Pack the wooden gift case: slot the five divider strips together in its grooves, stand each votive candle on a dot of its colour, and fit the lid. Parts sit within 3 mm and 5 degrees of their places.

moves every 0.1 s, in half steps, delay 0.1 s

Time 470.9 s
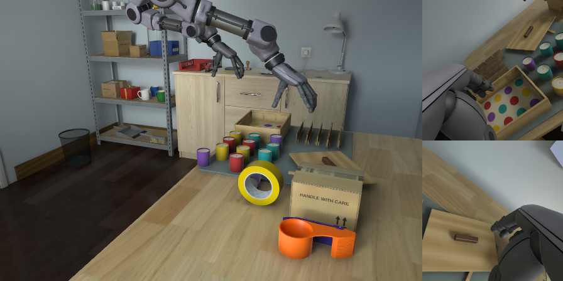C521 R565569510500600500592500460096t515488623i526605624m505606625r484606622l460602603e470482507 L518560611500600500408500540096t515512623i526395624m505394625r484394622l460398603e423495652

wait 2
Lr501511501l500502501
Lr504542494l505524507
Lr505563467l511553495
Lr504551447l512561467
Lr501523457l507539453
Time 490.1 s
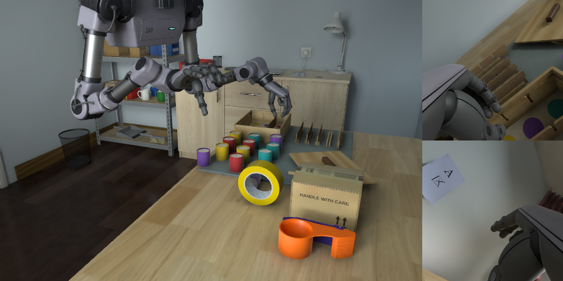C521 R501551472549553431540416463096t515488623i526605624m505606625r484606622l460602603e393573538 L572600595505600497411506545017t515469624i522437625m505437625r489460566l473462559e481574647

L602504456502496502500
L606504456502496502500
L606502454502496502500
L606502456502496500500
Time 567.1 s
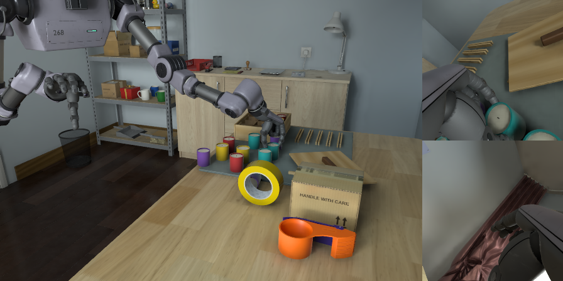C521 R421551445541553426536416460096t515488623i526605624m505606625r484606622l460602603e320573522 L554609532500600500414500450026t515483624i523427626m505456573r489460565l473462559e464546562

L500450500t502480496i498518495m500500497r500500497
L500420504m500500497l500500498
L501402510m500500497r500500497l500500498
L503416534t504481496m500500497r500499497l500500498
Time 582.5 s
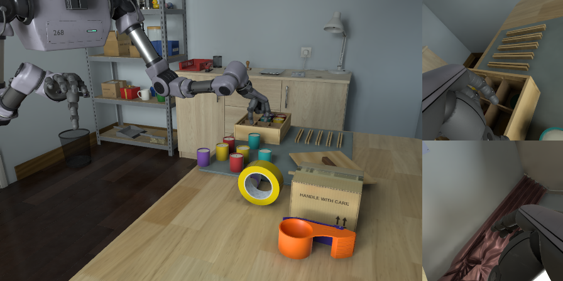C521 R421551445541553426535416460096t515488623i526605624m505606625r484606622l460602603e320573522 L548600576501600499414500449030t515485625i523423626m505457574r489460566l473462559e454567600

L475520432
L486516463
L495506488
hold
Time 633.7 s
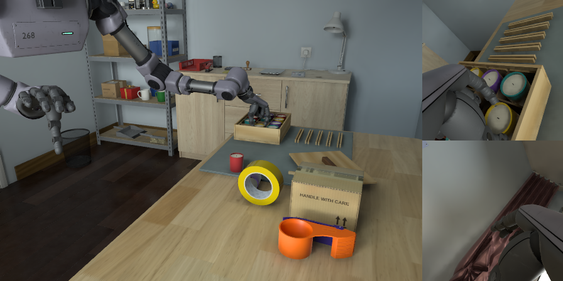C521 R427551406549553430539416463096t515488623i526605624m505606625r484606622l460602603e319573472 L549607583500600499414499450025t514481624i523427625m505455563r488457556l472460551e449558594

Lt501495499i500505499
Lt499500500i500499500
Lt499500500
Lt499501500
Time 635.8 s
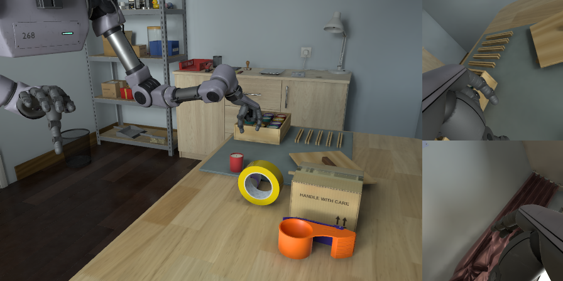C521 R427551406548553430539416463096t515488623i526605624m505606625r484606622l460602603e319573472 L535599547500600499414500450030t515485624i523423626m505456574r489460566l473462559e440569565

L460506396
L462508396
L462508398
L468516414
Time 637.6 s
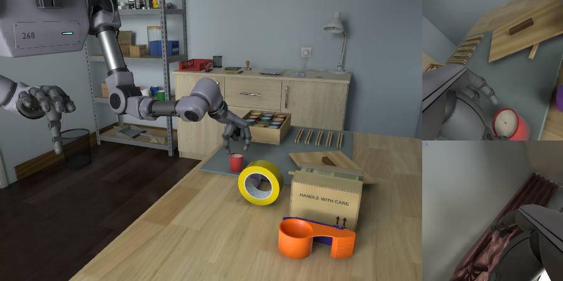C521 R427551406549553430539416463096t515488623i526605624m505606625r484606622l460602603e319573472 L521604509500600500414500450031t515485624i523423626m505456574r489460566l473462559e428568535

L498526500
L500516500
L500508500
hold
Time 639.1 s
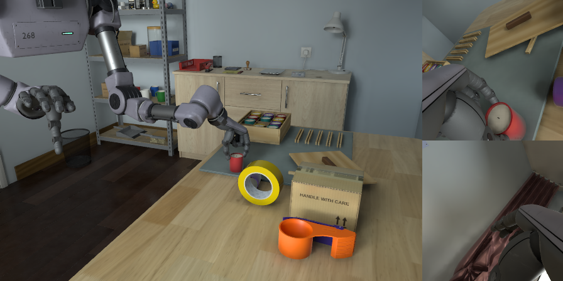C521 R427551406549553430539416463096t515488623i526605624m505606625r484606622l460602603e319573472 L520609509500600500414500450026t515482624i523427625m505456573r489460565l473462558e427568535

L502430502t502481496i498519495m500500497r500500497l500500498
L506404508t503481496m500500497l500500498
L510402522t504481496m500500497r500500497l500500498
L522432556m500500497r500499497l500500498
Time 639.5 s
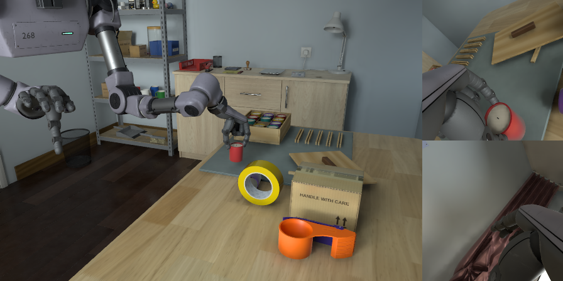C521 R427551406549553430539416463096t515488623i526605624m505606625r484606622l460602603e319573472 L520600509500600500414500450025t513481624i523428625m505456570r489460561l473462556e428568534

L534470590
L540494610m500500497r500499497l500499498
L542498610
L542500610
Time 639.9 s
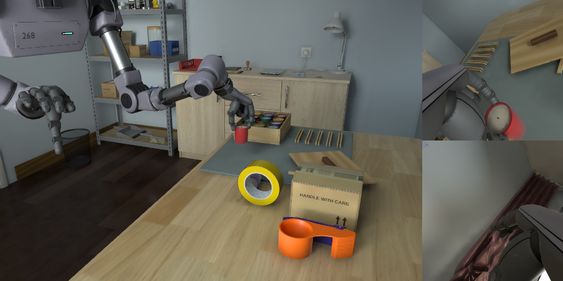C521 R427551406549553431539416463096t515488623i526605624m505606625r484606622l460602603e319573472 L525589522500600500414500450025t514481624i523427625m505456566r488459558l473462554e436569546

L542500608m500499498r500499499l500499499
L542500608
L542500610
L540500608
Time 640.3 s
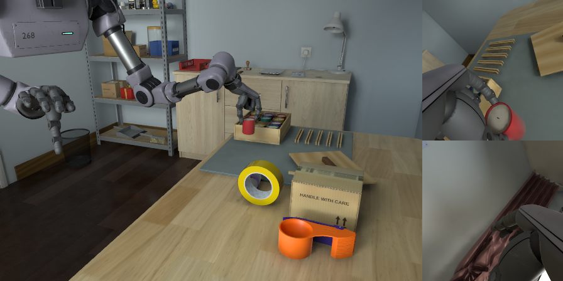C521 R427551406549553431539416463096t515488623i526605624m505606625r484606622l460602603e319573472 L535589547500600500414500450025t514481624i523427625m505455563r488458556l472461552e444567568

L542500608
L542500608
L542500610
L540500610
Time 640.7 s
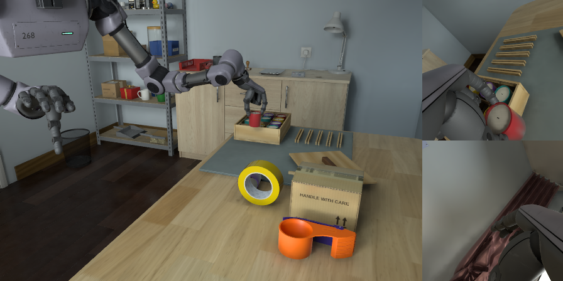C521 R427551406549553431539416463096t515488623i526605624m505606625r484606622l460602603e319573472 L544589570500600500414500450025t514481624i523427625m505455563r488458556l472461552e449559591

L540502606
L536504594
L528508576
L516508544
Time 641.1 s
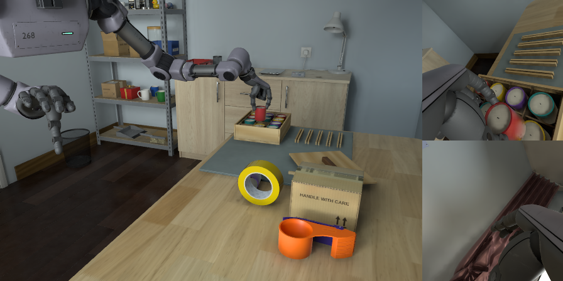C521 R427551406549553431539416463096t515488623i526605624m505606625r484606622l460602603e319573472 L552590591500600500414500450025t514481624i523427625m505455563r488458556l472461552e453549606

Lt504481496r500499500l500499499
hold
hold
L502514500
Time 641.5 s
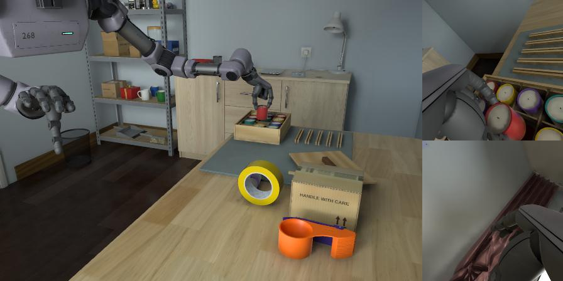C521 R427551406549553430539416463096t515488623i526605624m505606625r484606622l460602603e319573472 L554591596500600500414500450025t514482624i523427625m505455563r488457556l472460551e453547608

L502530500498500500500
L500546498
L500550498
L500548500
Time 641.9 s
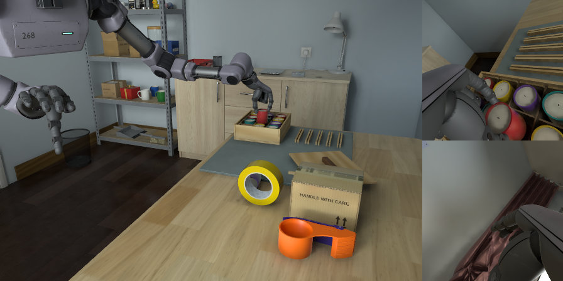C521 R427551406549553430539416463096t515488623i526605624m505606625r484606622l460602603e319573472 L554596596500600499414499450025t515482624i523427625m505455563r488457556l472460551e453549606

L500542500
L500532500
L500520500
L500512500
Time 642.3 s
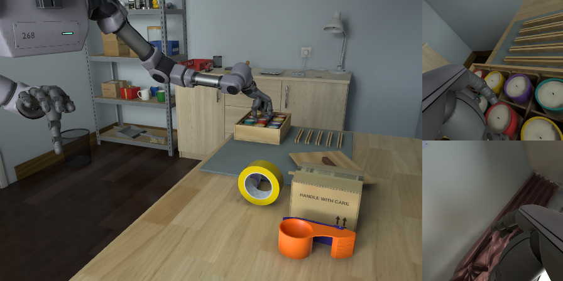C521 R427551406549553430539416463096t515488623i526605624m505606625r484606622l460602603e319573472 L554605596500600499414499450025t515482624i523427625m505455563r488457556l472460551e452552601

L502506500
hold
L500500500
hold
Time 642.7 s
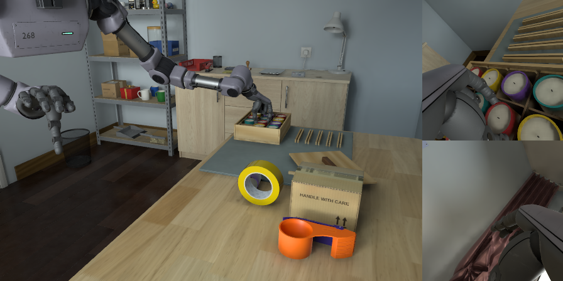C521 R427551406549553430539416463096t515488623i526605624m505606625r484606622l460602603e319573472 L554607596500600499414500450025t515482624i523427625m505455563r488457556l472460551e452553600

hold
Lt503485498i499514497
Lt501495499i500505499
Lt500501500i500499500
hold
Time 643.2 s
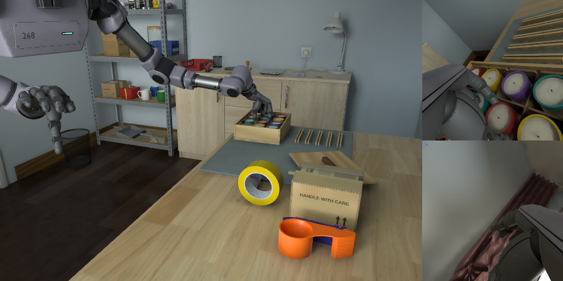C521 R427551406549553430539416463096t515488623i526605624m505606625r484606622l460602603e319573472 L554607596500600499414500450026t515482624i523427626m505455563r488457556l472460551e452553600

Lt500501500
Lt500501500i500500499
Lt499503500i500499500
Li500499500
Lt499503500
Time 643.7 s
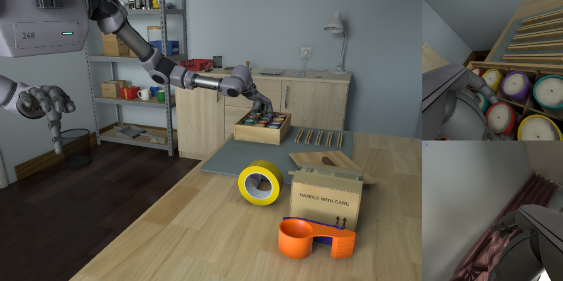C521 R427551406549553430539416463096t515488623i526605624m505606625r484606622l460602603e319573472 L554607596500600499414500450028t515483624i523425625m505455563r488457556l472460551e452553600

L500490500t499503500
L498476500t499503500
L494462502500498500500m500500501
L486460506500494500500t500499500i500499500m500501505r500502504l500501504
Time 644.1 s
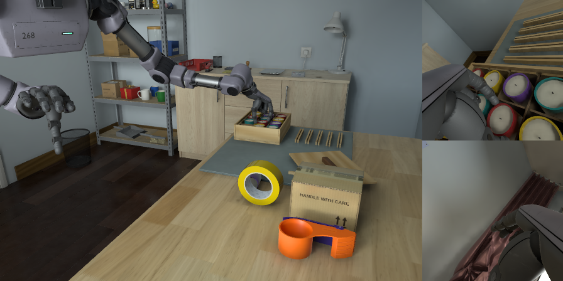C521 R427551406549553430539416463096t515488623i526605624m505606625r484606622l460602603e319573472 L554606596500600499414500450031t515485624i523424626m505455563r488457556l472460551e452552602

L464476516500486500500m500500506r500501505
L444500522500480502500m500500506r500501505l500501504
L440514522502484502500m500500506r500501505l500501504
L452514518502490502500m500501505r500501505l500501504
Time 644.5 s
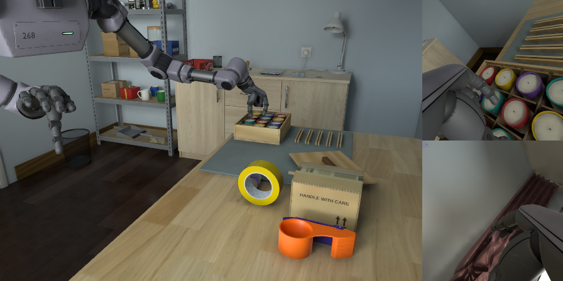C521 R428551406549553431539416463096t515488623i526605624m505606625r484606622l460602603e319573472 L548600599500600499418500442031t515485624i523423626m505456569r488458560l473461555e448549610

L476506510r500502504l500501504
L492502504l500501502
Lm500500501
hold
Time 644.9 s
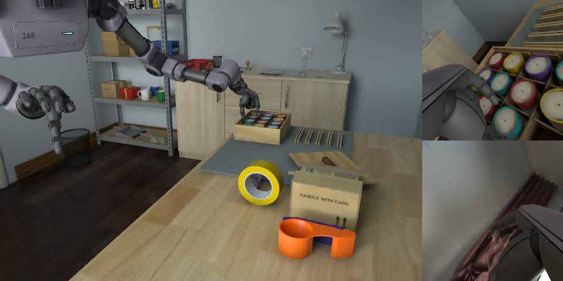C521 R427551406549553431539416463096t515488623i526605624m505606625r484606622l460602603e319573472 L541602602500600500421500439030t515485624i523423626m505457574r489460566l473462559e444547616

Lt500501500i500498500
Lt500502500i500497500
hold
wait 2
L502506500
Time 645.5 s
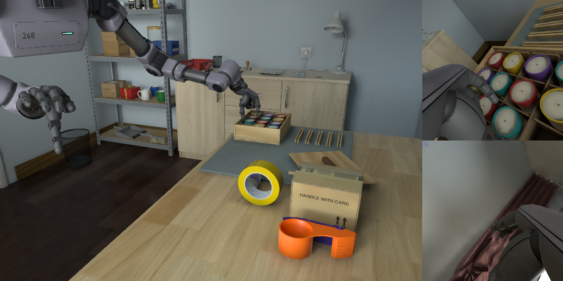C521 R427551406549553430539416463096t515488623i526605624m505606625r484606622l460602603e319573472 L541602601500600500421500439033t514487624i523420626m505457574r489460566l473462559e444548615

L502512500
L502510500
hold
hold
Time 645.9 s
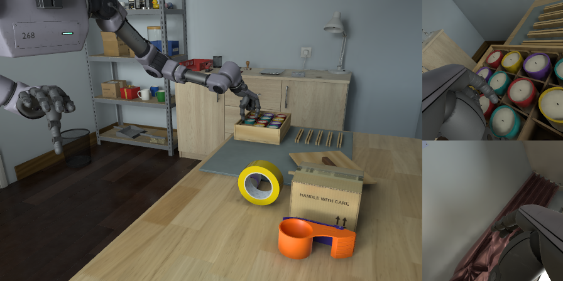C521 R427551406549553430539416463096t515488623i526605624m505606625r484606622l460602603e319573472 L542603601500600500421500439033t514487624i523420626m505457574r489460566l473462559e444549614

hold
L500502500
L500506500
L500508500
L500510500
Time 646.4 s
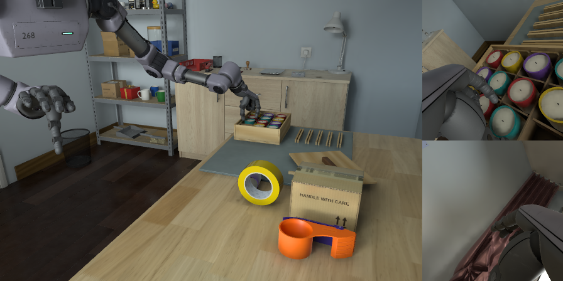C521 R427551406549553430539416463096t515488623i526605624m505606625r484606622l460602603e319573472 L542604602500600500421500439033t514487624i523420626m505457574r489460566l473462559e444549614

L500510500
L500510500
L500508500
L500506500
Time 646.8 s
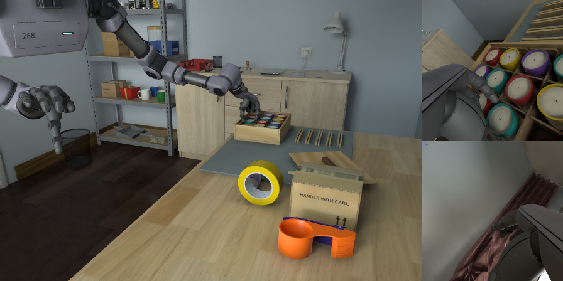C521 R427551406549553430539416463096t515488623i526605624m505606625r484606622l460602603e319573472 L542606601500600500421500439033t514487624i523420626m505457574r489460566l473462559e444550613

hold
hold
Lt501496500i500503500
Lt501494500i500505500
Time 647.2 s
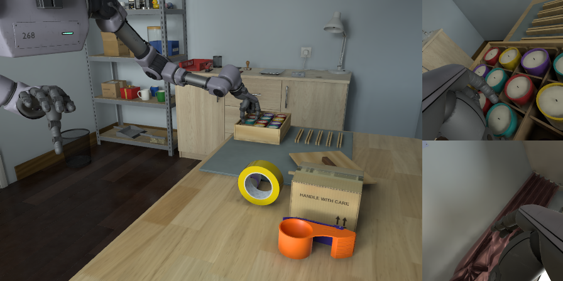C521 R427551406549553430539416463096t515488623i526605624m505606625r484606622l460602603e319573472 L542607602500600500421500439033t514487624i523421625m505457574r489460566l473462559e444551612

hold
Lt500500501i500505500
Lt500502500i500505500
Lt500498500i500502500
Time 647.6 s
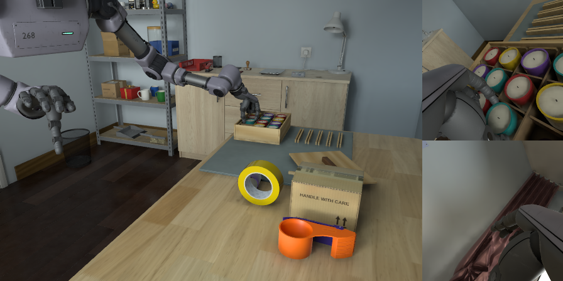C521 R427551406549553430539416463096t515488623i526605624m505606625r484606622l460602603e319573472 L542607602500600500421500439028t515483624i523424626m505457574r489460566l473462559e444551612

Lt500489498i499508498m500500498r500499498l500500499
Lt501482497i499514497m500500497r500500497l500500497
L500498500t502481496i499517496m500500497r500500497
L500492500t502480496i498518496m500500497r500500497
